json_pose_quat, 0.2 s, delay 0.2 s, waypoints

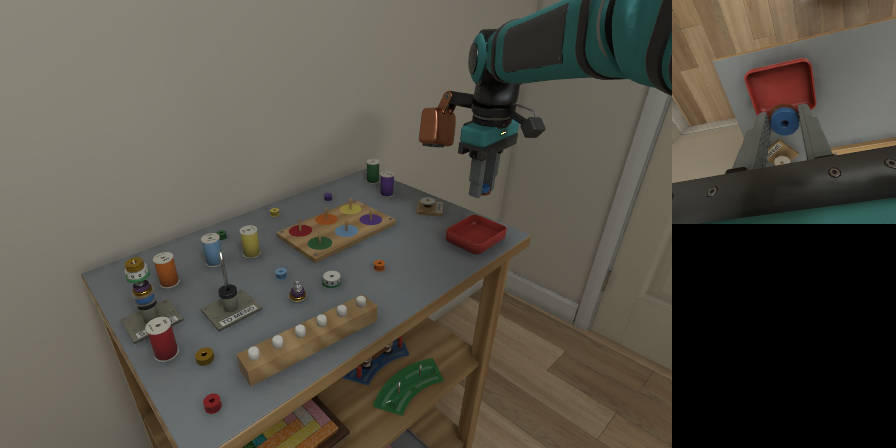R 555 -455 115, 0 0 -100, 0 100 0, 31. Camera 183 214 456, 66 -56 -50, -66 -75 -3
{"arm": {"position": [0.555, -0.455, 0.115], "rotation": [0.002, -0.001, -1.000, 0.000], "gripper": 0.031}}

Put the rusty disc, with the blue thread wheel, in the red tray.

{"arm": {"position": [0.554, -0.455, 0.107], "rotation": [0.000, 0.002, -1.000, -0.001], "gripper": 0.024}}
